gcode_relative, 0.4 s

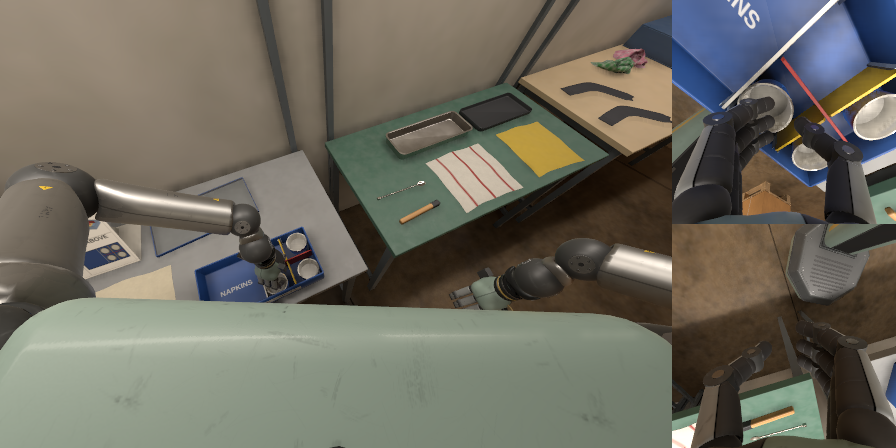R 242 -372 140, -4 13 -99, -28 95 14, 28, tips 0 -23 145, 23 22 147, 0 22 147, -23 22 147. L 324 201 79, 1 0 -100, 95 -30 1, 22, tips 0 21 145, 23 -20 147, 0 -19 146, -23 -19 147. Base. Camera 117 0 823, 47 2 -88, 3 -100 0

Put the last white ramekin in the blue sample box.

T1 G91 G1 X39.1 Y79.0 Z-2.3 A-1.5 B0.0 C-8.4 S30.2
T2 G91 G1 X-22.2 Y48.7 Z41.5 A0.0 B0.0 C0.0 S21.9
